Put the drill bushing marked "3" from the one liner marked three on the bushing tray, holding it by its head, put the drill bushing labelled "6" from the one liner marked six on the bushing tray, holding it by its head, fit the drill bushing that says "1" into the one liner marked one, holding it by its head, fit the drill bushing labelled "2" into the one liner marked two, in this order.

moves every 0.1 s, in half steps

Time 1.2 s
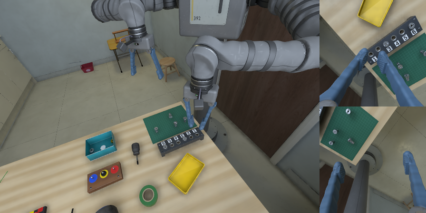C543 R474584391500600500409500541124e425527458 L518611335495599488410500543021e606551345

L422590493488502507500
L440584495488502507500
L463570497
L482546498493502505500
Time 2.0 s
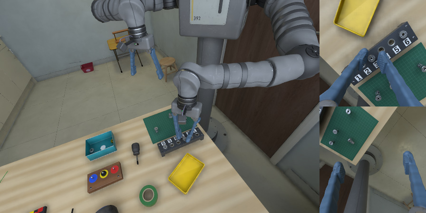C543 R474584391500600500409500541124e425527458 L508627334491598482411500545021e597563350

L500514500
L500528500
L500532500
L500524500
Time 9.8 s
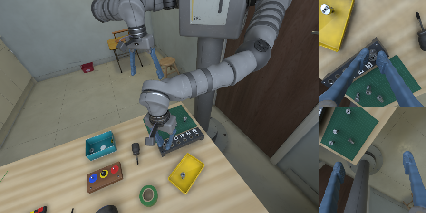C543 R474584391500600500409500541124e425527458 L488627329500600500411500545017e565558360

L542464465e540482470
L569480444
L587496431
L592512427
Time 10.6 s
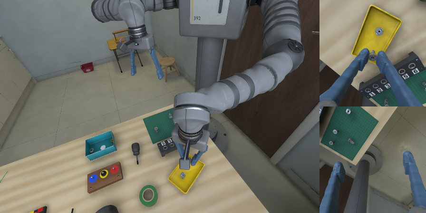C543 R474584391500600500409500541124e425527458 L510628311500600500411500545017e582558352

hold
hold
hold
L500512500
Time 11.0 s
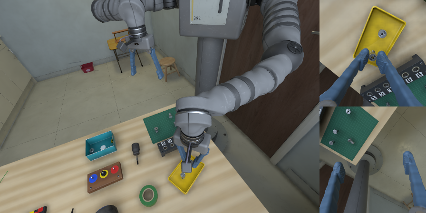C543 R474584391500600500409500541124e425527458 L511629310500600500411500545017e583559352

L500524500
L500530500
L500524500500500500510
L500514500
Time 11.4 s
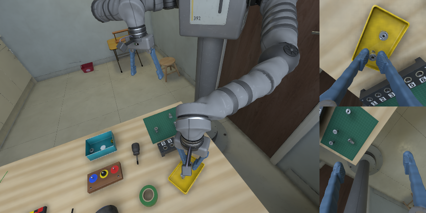C543 R474584391500600500409500541124e425527458 L511634310500600500411500545017e582561353

hold
hold
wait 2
L500486500
L500468504
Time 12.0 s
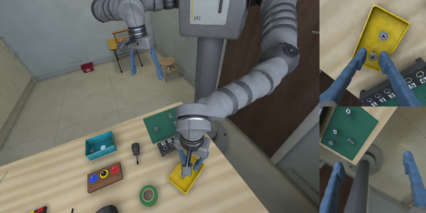C543 R474584391500600500409500541124e425527458 L511634310500600500411500545027e582561353

L495452526500504500500
L490450553500508500500
L484464583500510500500
L480482606500510500500
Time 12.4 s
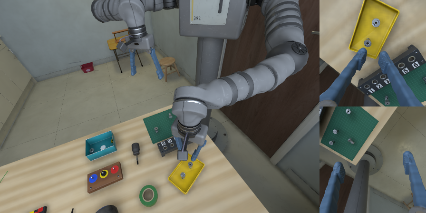C543 R474584391500600500409500541124e425527458 L509626318500600499412500548027e586560351

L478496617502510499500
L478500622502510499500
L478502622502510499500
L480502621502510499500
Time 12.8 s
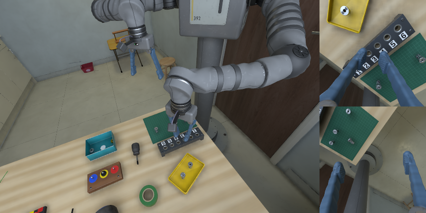C543 R474584391500600500409500541124e425527458 L505625338499600499415500553027e588562352

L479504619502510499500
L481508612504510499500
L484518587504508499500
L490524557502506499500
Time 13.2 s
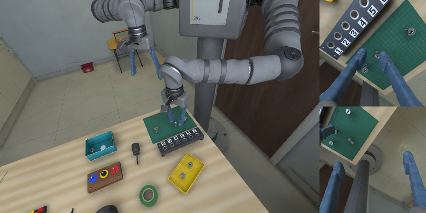C543 R474584391500600500409500541124e425527458 L502627358500600500419500558027e585564353

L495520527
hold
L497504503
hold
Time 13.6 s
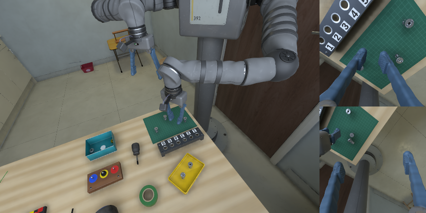C543 R474584391500600500409500541124e425527458 L501629361500600500419500559027e585566355

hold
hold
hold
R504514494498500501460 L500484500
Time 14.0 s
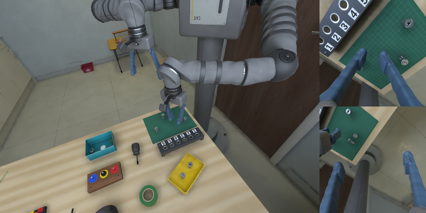C543 R474584390500600500409500541124e425527458 L501629361500600500419500559027e585566355

R510532486496500501460 L503466497
R518560474493502503460 L517442483500498500500
R523582464489502506500 L535430468500494500500
R527598458488502507460 L556430445500490500500
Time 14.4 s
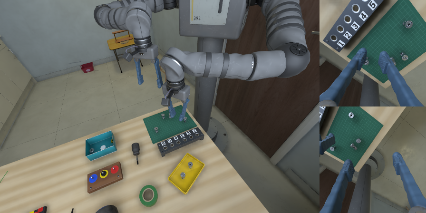C543 R477595386498600496409500542078e427533455 L505619358499600499418500558027e587561351

R530604454485502506460e526582473 L571438433502488499500
R530606454485502506460e529588476 L582446422502488499500
R530606456485502506478e533588479 L585450419502490499500
R527606460485504506500 L587452418501490497500
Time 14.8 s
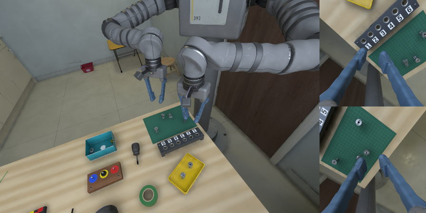C543 R482613378494599488410500543028e432547450 L519609344499600500414499552027e601553346

R523602465485504506500 L587454418501490497500e576468486
R517586477487502505500 L587454418499490498500e574470491
R510564486 L586454416500488500500e573472494
R504538494494500502500 L585454419500488500500e567470496
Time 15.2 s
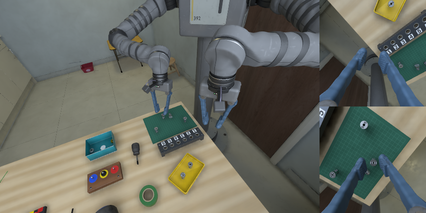C543 R485627374491598483411500545028e437558448 L534601329499600500411499546027e614548344

R499518498496500501500 L580456423500490500500
R500504500 L566464437499492498500
L549472454499494498500
L528484472
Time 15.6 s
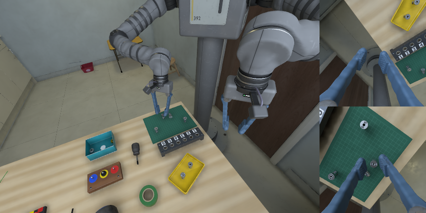C543 R485629374491598481411500545028e437560449 L545595319500600500409500542027e624543344

hold
hold
hold
hold
R499512498
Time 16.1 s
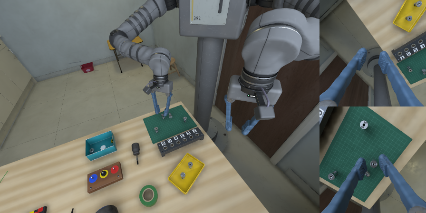C543 R485629374491598481411500545028e437560449 L546595318500600500409500541027e624542344

R499524498
R499532498
R499530498
R500522500
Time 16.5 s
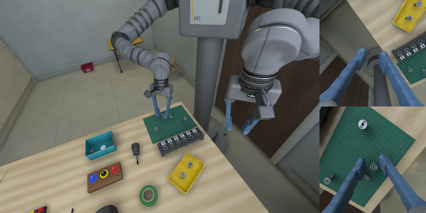C543 R485634373491598481411500545028e438562449 L546595318500600500409500541027e624542344

hold
hold
R500500500500500500485
hold
hold
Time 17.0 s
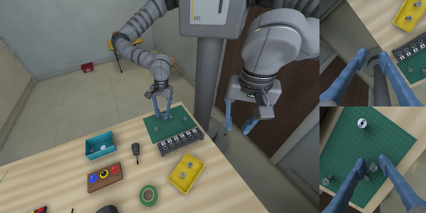C543 R485635373491598481411500545025e438563450 L546595318500600500409500541027e624542344

hold
hold
hold
R500500500500500500494
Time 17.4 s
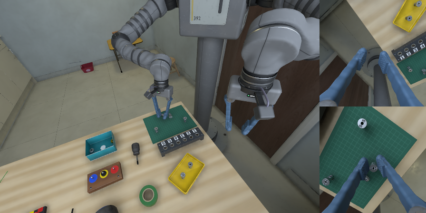C543 R485635373491598481411500545017e438563450 L546595318500600500409500541027e624542344

hold
hold
R500484500
R501468497500498500500
R509444490500490500500
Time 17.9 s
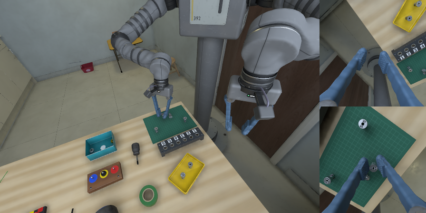C543 R485632373491598481410500544017e438562449 L546595318500600500409500541027e624542344

R523432481500480500500
R549442456500472500500
R573468434500470500500
R591490418500470500500
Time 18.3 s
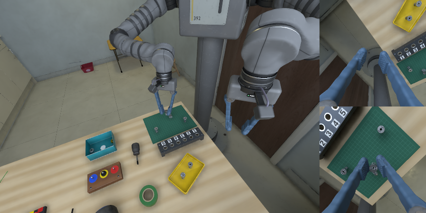C543 R492623367494598480405500531017e441557442 L546595318500600500409500541027e624542344

R596498414500468500500
R596498414498468501500
R596498414498470501500
R595500417498470501500
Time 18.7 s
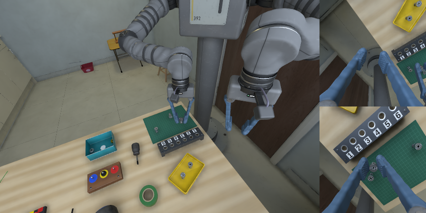C543 R509623352497598480401500512017e456558427 L546595318500600500409500541027e624542344

R590504421497470499500
R569516440497474499500
R545526460497480499500
R521522481
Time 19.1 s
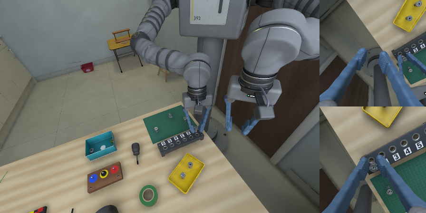C543 R522625340501598480400500496017e471559419 L546595318500600500409500541027e624542344

R508512493
R502504499498498501500
hold
hold
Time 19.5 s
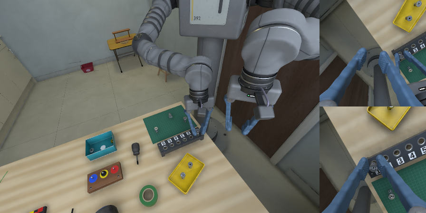C543 R523626339501598479400500494017e472560419 L546595318500600500409500541027e624542344

R497504499
R497510499
R497514499
R500514500
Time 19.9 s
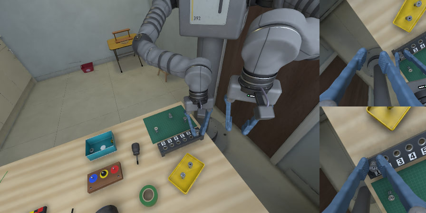C543 R523628339501598479400500494017e472561419 L546595318500600500409500541027e624542344

hold
hold
hold
R500508500
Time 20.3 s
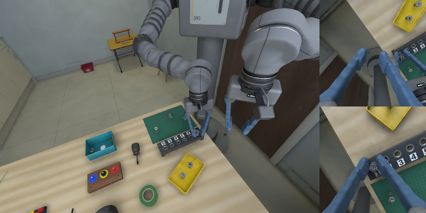C543 R523629339501598479400500494017e472561419 L546595318500600500409500541027e624542344

R500514500
R500516500
R500514500500500500510
R500510500500500500507
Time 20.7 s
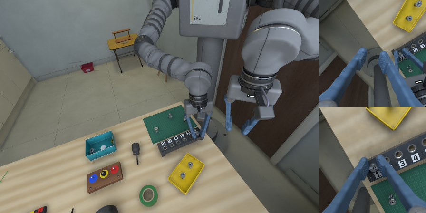C543 R523631339501598479400500494017e473562420 L546595318500600500409500541027e624542344

hold
hold
hold
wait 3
R502486499
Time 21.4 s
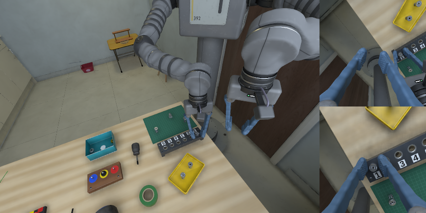C543 R523632339501598479400500494023e473563420 L546595318500600500409500541027e624542344

R499472503502500499500
R489464517513500501500
R475470535529498502500
R457480557540496504500
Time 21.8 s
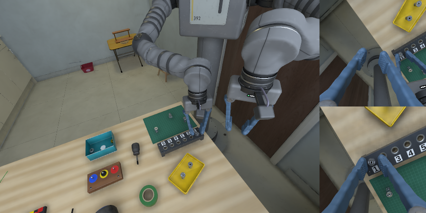C543 R521627342501599486400500494024e472559418 L546595318500600500409500541027e624542344

R447488576544496505500
R440492585547496506500
R439496587549496505500
R438496585549496505500
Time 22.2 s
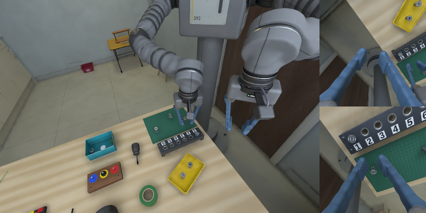C543 R512625355498599513400499491024e469554418 L546595318500600500409500541027e624542344

R438498585549496505500
R439498583549496505500
R442502580549496505500
R449514569549496505500
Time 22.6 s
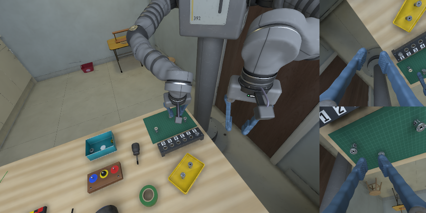C543 R501625370495591540401500488024e468551418 L546595318500600500409500541027e624542344

R459526556547496506500
R475534535538496505500
R488534519529498504500
R495522508
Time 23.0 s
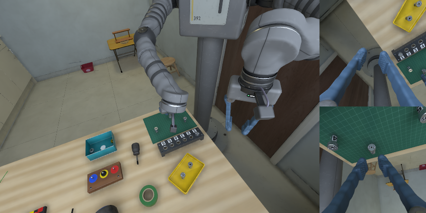C543 R496630378492579561401501486024e478553414 L546595318500600500409500541027e624542344

R499512503508498503500
hold
hold
R500500500500500500500
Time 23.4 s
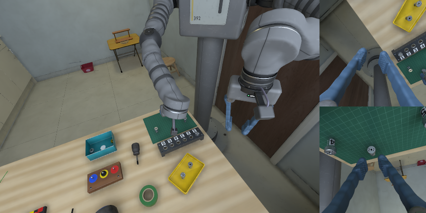C543 R496631378491577564401500486024e482555413 L546595318500600500409500541027e624542344

hold
hold
R499516498
R497530499
R499536498
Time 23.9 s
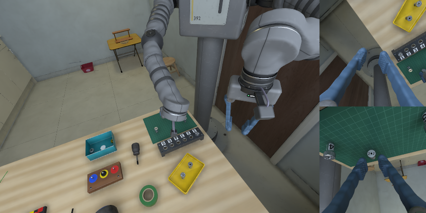C543 R495635378491576564401500486024e484556413 L546595318500600500409500541027e624542344

R500532500
hold
R500510500
hold
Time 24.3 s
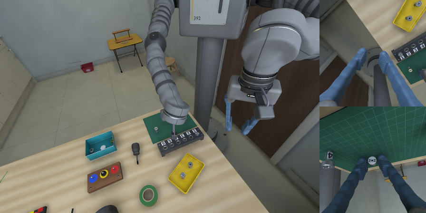C543 R495638378491576564401500486024e487559413 L546595318500600500409500541027e624542344

R499500498498500501489
hold
hold
hold
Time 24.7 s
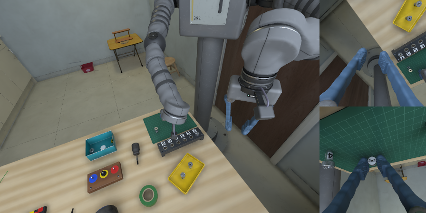C543 R495638378491577563401500486017e486559413 L546595318500600500409500541027e624542344

R500500500
hold
R500500500500500500494
hold
hold
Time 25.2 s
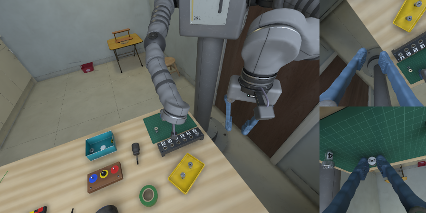C543 R495638378491577563401500486017e486559413 L546595318500600500409500541027e624542344

R500486500
R500472500499498498500
R497460499491494493500
R498456501482488486500
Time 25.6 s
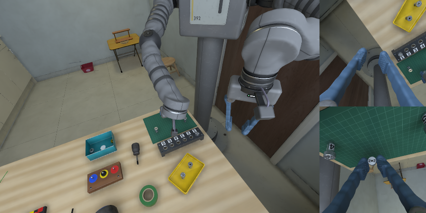C543 R495633377491579560401501483017e481556414 L546595318500600500409500541027e624542344

R500452500473484480500e389480540
R501450497470480477500e396490548
R504456488467480476500
R507466480467478474500
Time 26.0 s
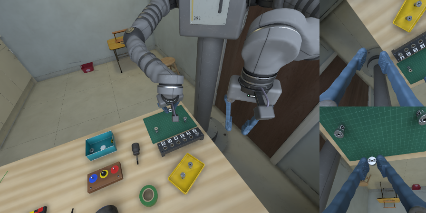C543 R496625376496590543405510470017e463554421 L546595318500600500409500541027e624542344

R516478468467478474500
R521488460467478476500
R525496454465480477500
R526502450465480477500
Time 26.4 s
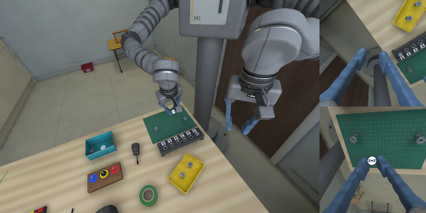C543 R499623369506597524412516455017e457558427 L546595318500600500409500541027e624542344

R526502450463478476500
R527502447463478476500
R527502447463478476500
R527504447465480477500
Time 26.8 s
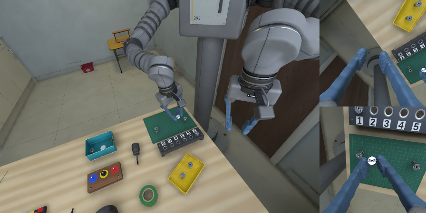C543 R504623360518598504422517440017e457567432 L546595318500600500409500541027e624542344

R529504446465480477500
R529502446463478476500e518554525
R530502448463478476500
R530502448463478476500
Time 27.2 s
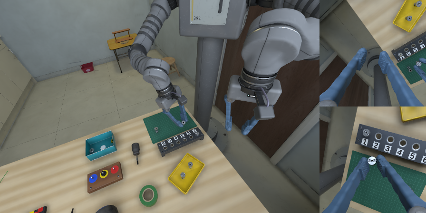C543 R509624351533594488433514427017e460576436 L546595318500600500409500541027e624542344

R530504448463480476500
R530506448465480475500
R527510453465480477500
R524516461465480477500
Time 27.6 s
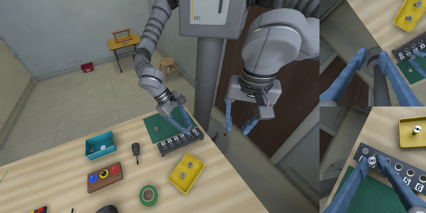C543 R514625342549583474445507417017e464583439 L546595318500600500409500541027e624542344

R516518475471484481500
R508520486477488485500
R504514494
hold
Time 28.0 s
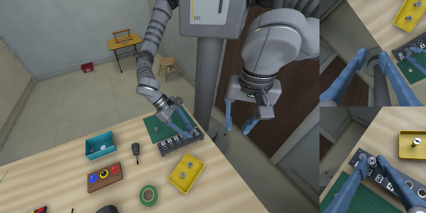C543 R515628339557575468451500413017e467588442 L546595318500600500409500541027e624542344

hold
hold
R500504500
R500510500
R502512499
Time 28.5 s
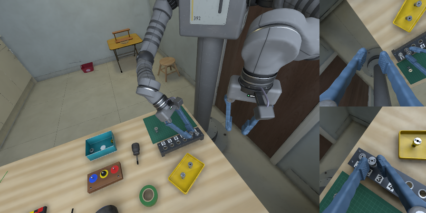C543 R515628339557575468451500413017e467589442 L546595318500600500409500541027e624542344

R502512499
R500508500
hold
hold
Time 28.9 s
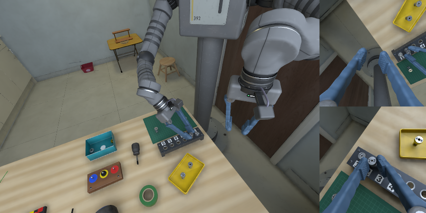C543 R515630339557575468451500413017e468589443 L546595318500600500409500541027e624542344

hold
R500502500507496512500
R498504501514492527500
R498504501519488540500
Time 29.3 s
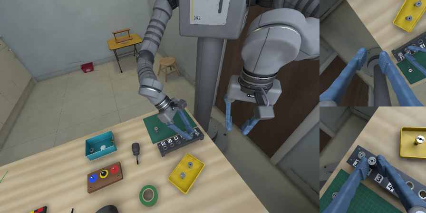C543 R515630339551582474453500411017e468587440 L546595318500600500409500541027e624542344

R496506501521488543500
R496508501521488543500
R496506501519490544500
R496504501519490544500
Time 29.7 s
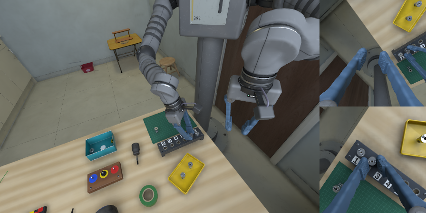C543 R515631340529595487460500408017e472577429 L546595318500600500409500541027e624542344

R498504501517488545500
R498506501516488543500
R498506501516488541510
R498504501511492528507
